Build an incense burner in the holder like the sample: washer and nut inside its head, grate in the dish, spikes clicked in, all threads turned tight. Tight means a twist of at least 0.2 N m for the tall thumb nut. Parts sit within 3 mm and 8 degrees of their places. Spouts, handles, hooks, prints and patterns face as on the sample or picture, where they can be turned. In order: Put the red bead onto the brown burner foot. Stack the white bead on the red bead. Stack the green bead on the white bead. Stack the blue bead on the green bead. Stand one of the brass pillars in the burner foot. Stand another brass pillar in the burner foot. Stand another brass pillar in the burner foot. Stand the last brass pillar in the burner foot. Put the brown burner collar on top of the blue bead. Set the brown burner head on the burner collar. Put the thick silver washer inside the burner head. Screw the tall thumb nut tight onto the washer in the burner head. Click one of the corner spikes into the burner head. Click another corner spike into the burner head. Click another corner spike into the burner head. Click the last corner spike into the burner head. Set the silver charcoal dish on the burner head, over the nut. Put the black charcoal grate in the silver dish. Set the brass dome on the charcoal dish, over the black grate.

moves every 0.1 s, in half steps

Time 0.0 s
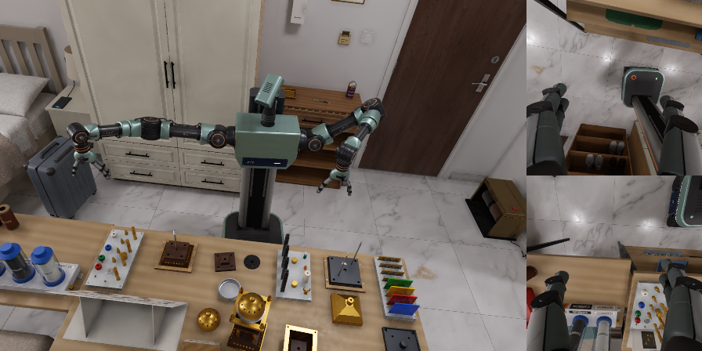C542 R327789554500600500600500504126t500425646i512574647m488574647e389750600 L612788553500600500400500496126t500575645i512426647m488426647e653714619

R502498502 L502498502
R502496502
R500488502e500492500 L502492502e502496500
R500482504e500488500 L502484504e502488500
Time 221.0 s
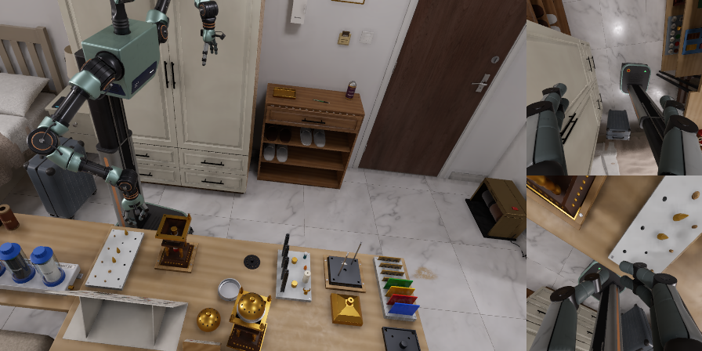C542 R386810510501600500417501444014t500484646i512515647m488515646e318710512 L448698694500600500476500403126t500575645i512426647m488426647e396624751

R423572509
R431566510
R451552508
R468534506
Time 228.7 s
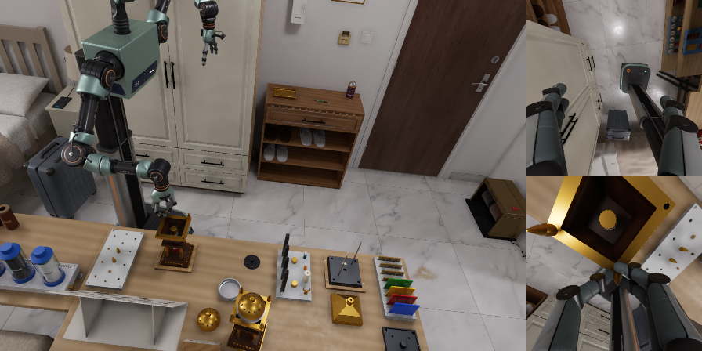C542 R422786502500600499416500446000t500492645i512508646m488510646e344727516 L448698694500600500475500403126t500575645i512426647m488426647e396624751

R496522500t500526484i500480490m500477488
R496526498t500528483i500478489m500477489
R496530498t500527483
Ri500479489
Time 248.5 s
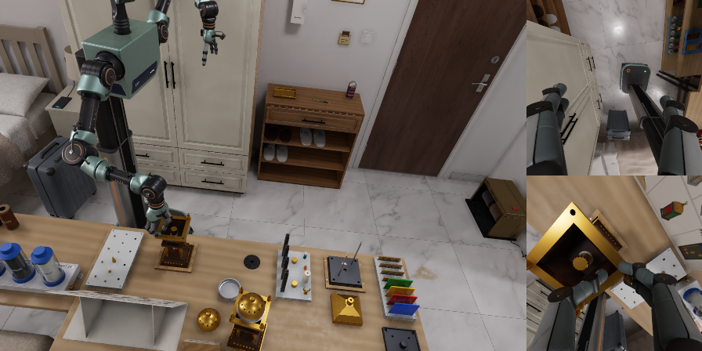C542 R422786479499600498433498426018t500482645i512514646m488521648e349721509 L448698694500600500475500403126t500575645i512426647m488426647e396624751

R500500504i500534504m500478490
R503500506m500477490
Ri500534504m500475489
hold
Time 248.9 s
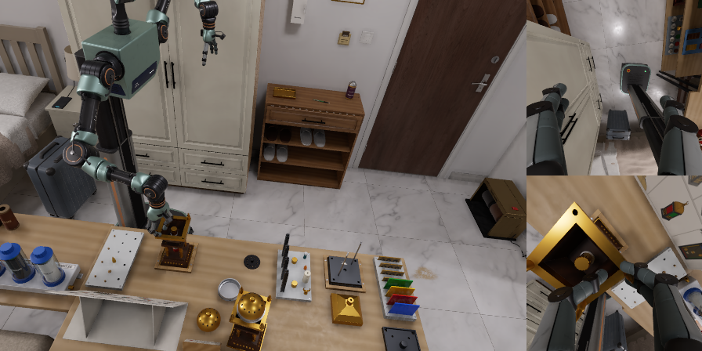C542 R423786479499600498433498426021t500482645i512516646m488523648e349722510 L448698694500600500475500403126t500575645i512426647m488426647e396624751

Rm500472488
Rm500471487
Rm500470486
Ri500533504m500469486
Rm500468485
Rm500467484
Rm500466483
Rm500465482
Ri500534504m500464482
Rm500464481
Rm500463480
Rm500462480
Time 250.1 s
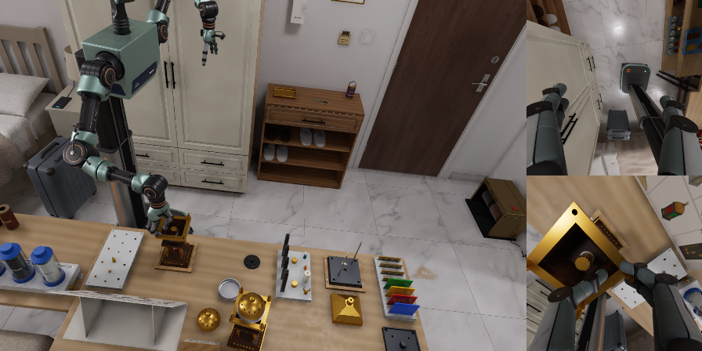C542 R423786479499600498433498426020t500482645i512516646m488522648e350722510 L448698694500600500476500403126t500575645i512426647m488426647e396624751

Ri500499500m500500498
Rm500517501
Rm500519501
Ri500502501m500521501
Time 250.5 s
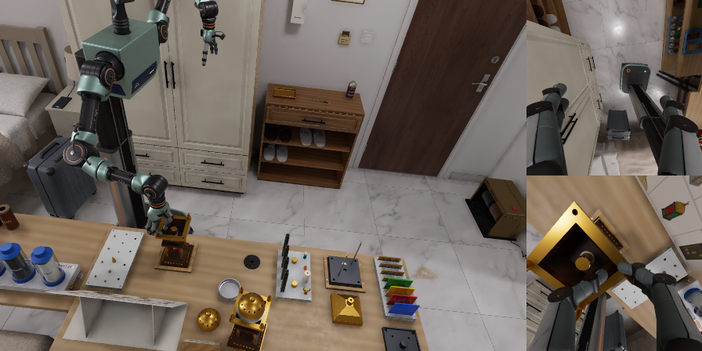C542 R423786479499600498433498425025t500482645i512513646m488534649e350722510 L448698694500600500476500403126t500575645i512426647m488426647e396624751

Rm500516499
Rm500503499
Rm500496499
Rm500493500
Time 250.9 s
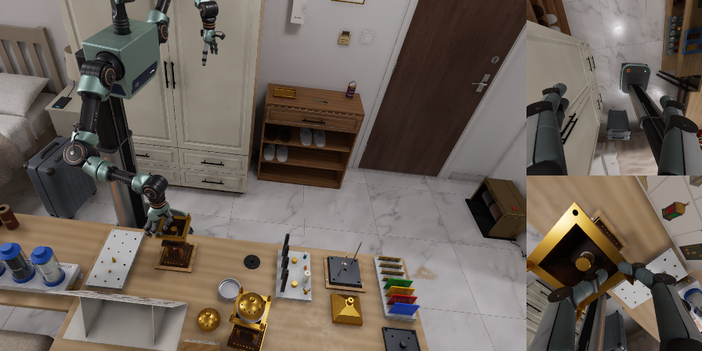C542 R423786479499600498433498425030t500482645i512513646m488544648e350722510 L448698693500600500476500403126t500575645i512426647m488426647e396624751

hold
hold
R498494498
R497492494m500499500
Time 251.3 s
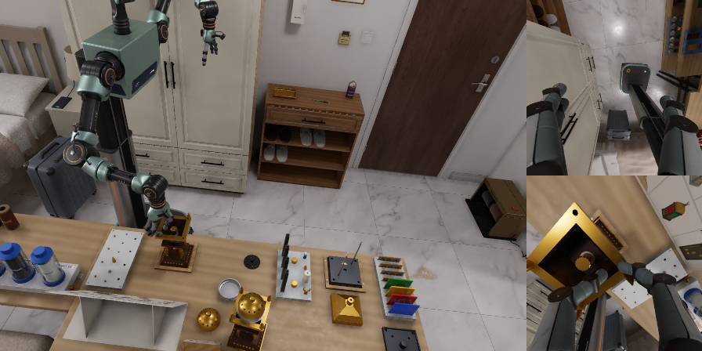C542 R423786479499600498433498425028t500482645i512513646m488540648e350722510 L448698693500600500476500403126t500575645i512426647m488426647e396624751

R493492489502500498500
R488494487
R485498490502500498500m500501499
R485500494
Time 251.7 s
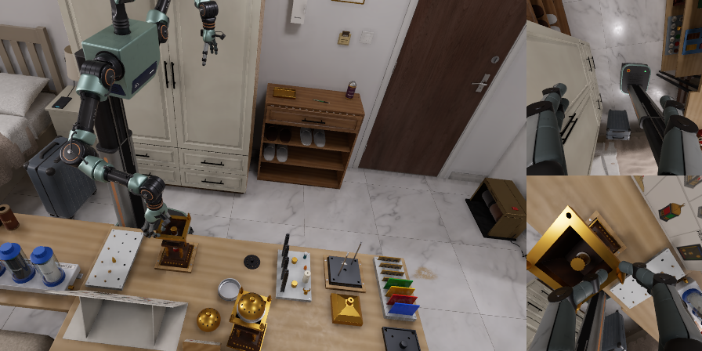C542 R421785477500600499433500425028t500482645i512514646m488539648e348719508 L448698693500600500475500403126t500575645i512426647m488426647e396624751

R490500497
Rm500501499
hold
R498498502
Rt500499500i500504500m500496499
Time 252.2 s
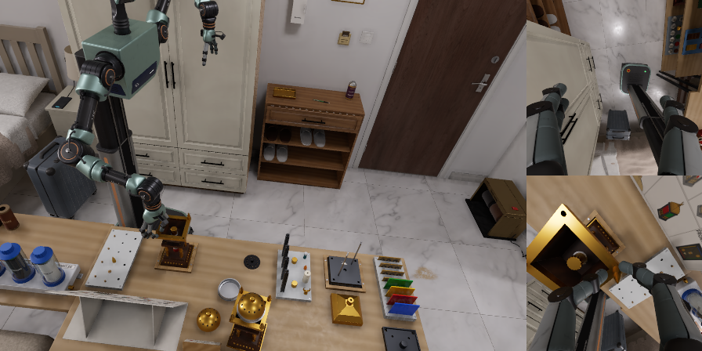C542 R420785476500600500433500425029t500482645i512515646m488541647e347718507 L448698693500600500476500403126t500575645i512426647m488426647e396624751

Rm500488499
R496500500i500503500m500488500
Rm500488500
R498500500m500488500
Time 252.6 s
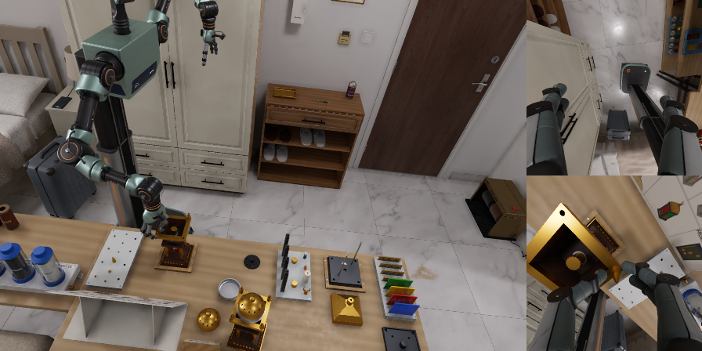C542 R420786476500600500433500425025t500481645i512518646m488527646e347718507 L448698693500600500476500403126t500575645i512426647m488426647e396624751

R498500502m500496500
Rt500504499i500497500m500500499
Rt500499500i500500501m500497500
Rt500499500i500501500
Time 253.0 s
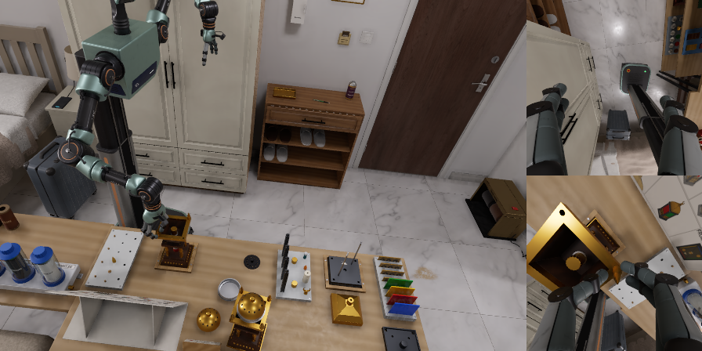C542 R420786476500600500433500425021t500482645i512517647m488523646e347718508 L448698693500600500476500403126t500575645i512426647m488426647e396624751

R498498500t500501501i500499500
Rm500496500
R498500500502500502500t500502500i500498500m500496500
Rm500496500
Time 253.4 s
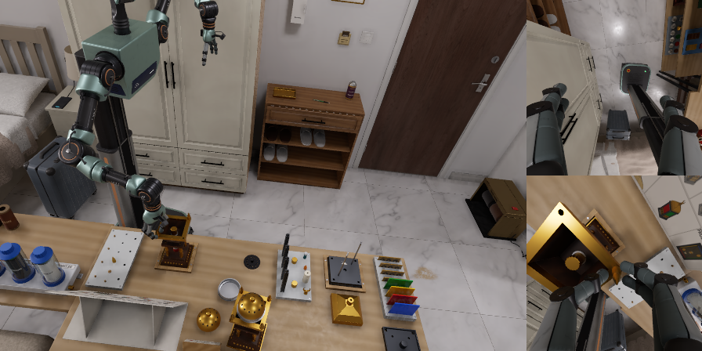C542 R420786476500600501433500426017t500483646i512516647m488518646e347719508 L448698693500600500476500403126t500575645i512426647m488426647e396624751

Rm500497500
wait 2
Rt500505500i500495500m500496500
Rm500496500
R498500502t500505500i500495500m500496500
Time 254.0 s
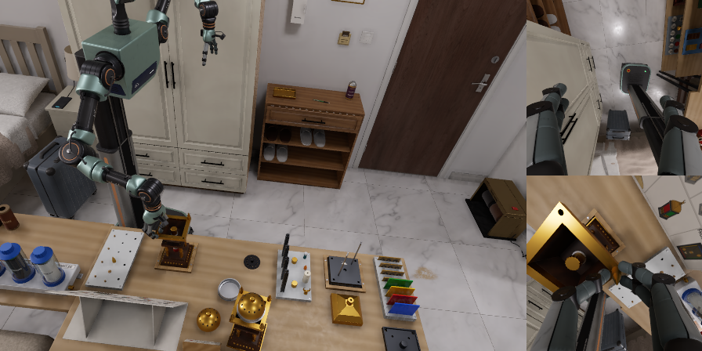C542 R420786476500600501433500425009t500487645i512513647m488514646e348719508 L448698693500600500476500403126t500575645i512426647m488426647e396624751

Rt500505500i500495500m500495500
Rt500499500i500499500
Rt500502499i500497499m500499499
Rt500506497i500495497m500497498
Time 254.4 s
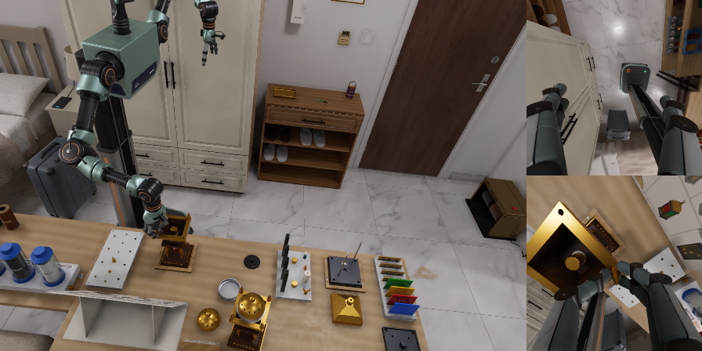C542 R420786476500600500433500425007t500487646i512511647m488511647e348719508 L448698694500600500476500403126t500575645i512426647m488426647e396624751

hold
R498498500
Ri500496499
Rt500506498m500496499
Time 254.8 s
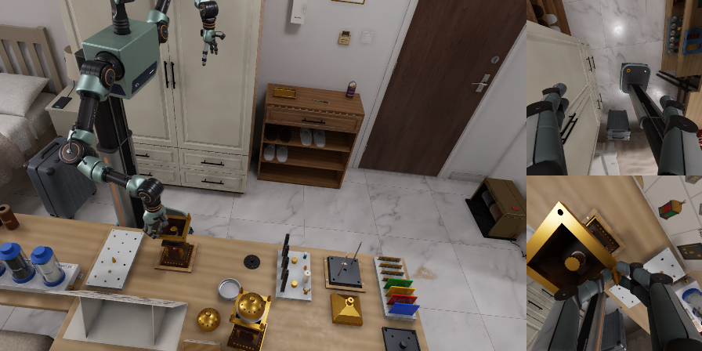C542 R420786476500600501433500425005t500489645i512511646m488512646e348719508 L448698693500600500476500403126t500575645i512426647m488426647e396624751

R498496502
R498494502i500495498
hold
R498496500
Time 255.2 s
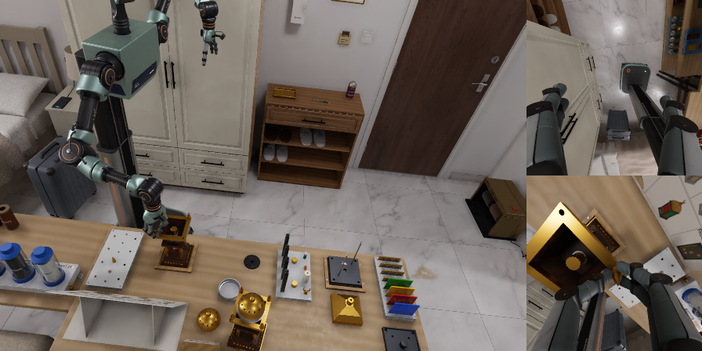C542 R420786476500600501433500425005t500489645i512511647m488512646e347719508 L448698693500600500476500403126t500575645i512426647m488426647e396624751

hold
hold
hold
R498490500
R498484502
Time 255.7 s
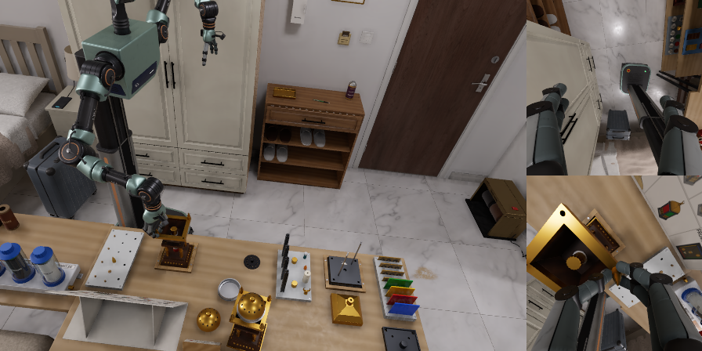C542 R420785476500600500433500425005t500489645i512511647m488512646e347718507 L448698693500600500476500403126t500575645i512426647m488426647e396624751

R496484502
R496486502
R498490502
R498494500
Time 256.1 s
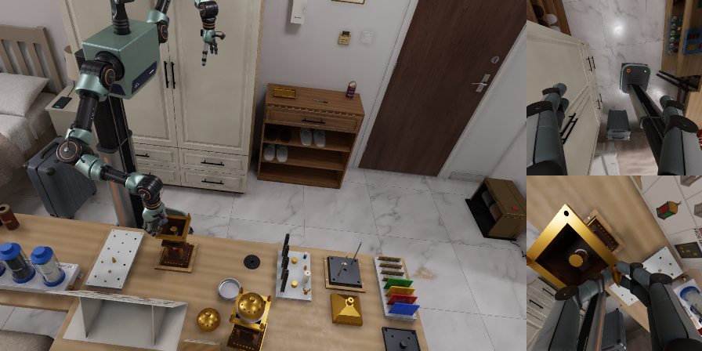C542 R420783476500600501433500425005t500489645i512511647m488512646e347717506 L448698693500600500476500403126t500575645i512426647m488426647e396624751

hold
hold
R498502502
R498508502
R498510502
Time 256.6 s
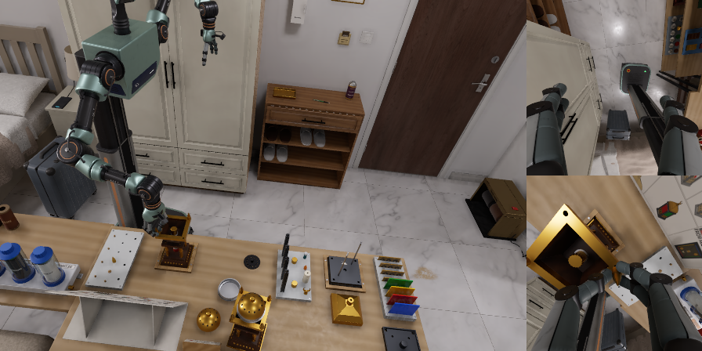C542 R420784476500600501433500425005t500489645i512511647m488512646e347717507 L448698693500600500476500403126t500575645i512426647m488426647e396624751

R498508502
hold
R498500500
hold
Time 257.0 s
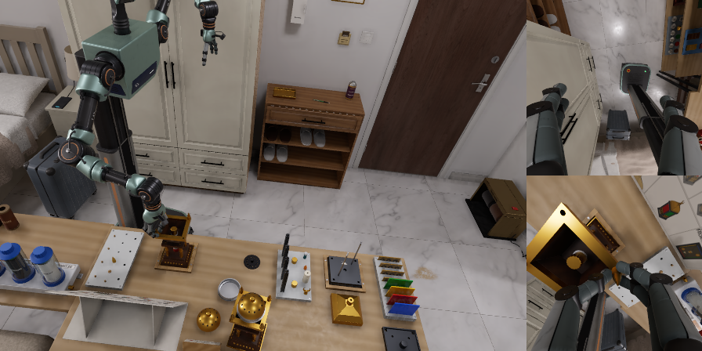C542 R420785476500600501433500425005t500489645i512511647m488512646e347718507 L448698693500600500476500403126t500575645i512426647m488426647e396624751

hold
R498504502t500508496i500493497m500493497
R498510502t500516492i500487494m500487494
R498512502t500524487i500481491m500481491
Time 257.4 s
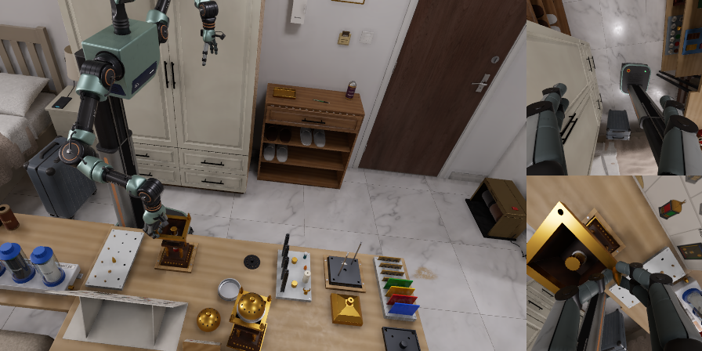C542 R420787476500600501433500425002t500490644i512510646m488510645e348719508 L448698693500600500476500403126t500575645i512426647m488426647e396624751

R498512500t500523487i500480491
R496514500t500523487
R496520500
R496526500
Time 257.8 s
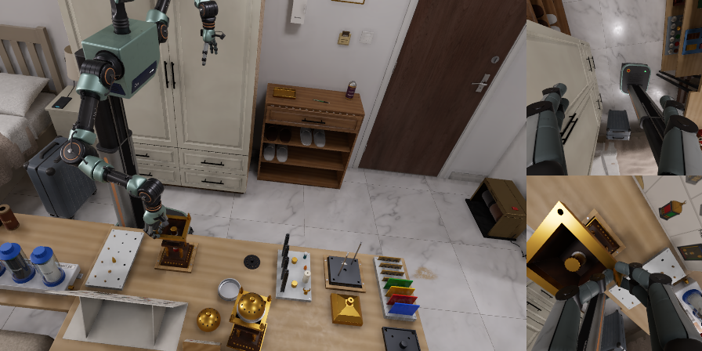C542 R420787476500600500434500425000t500492644i512509646m488509645e348720509 L448698694500600500475500403126t500575645i512426647m488426647e396624751

R496528500
R496528498
hold
hold
hold
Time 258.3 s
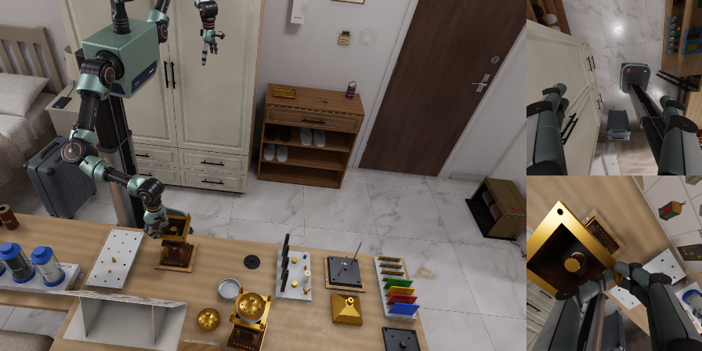C542 R420787476500600499434499425000t500492644i512509645m488509645e349721509 L448699695500600500476500403126t500575645i512426647m488426647e396624751

R496518498
R496510498
R496500498
R496494498
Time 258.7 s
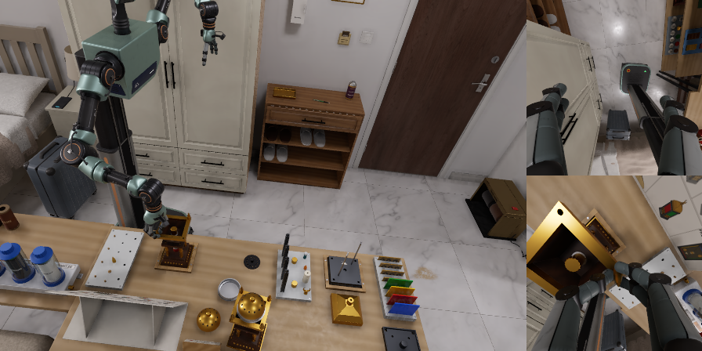C542 R420787476499600500433500425000t500492644i512509646m488509645e348720509 L448699694500600500476500403126t500575645i512426647m488426647e396624751

R496492498
hold
hold
hold
Rt500522487i500482491
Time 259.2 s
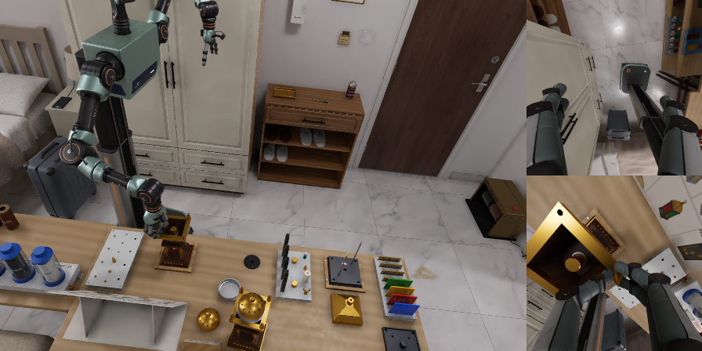C542 R420787476499600501433500425001t500491644i512508646m488509645e348719508 L448698693500600500476500403126t500575645i512426647m488426647e396624751

R496492500t500516492i500488494m500488495
Rt500503498i500499498m500498499
Rt500494501i500506500m500505501
Rt500492501i500507500m500506501
Rt500493501i500506501m500507501
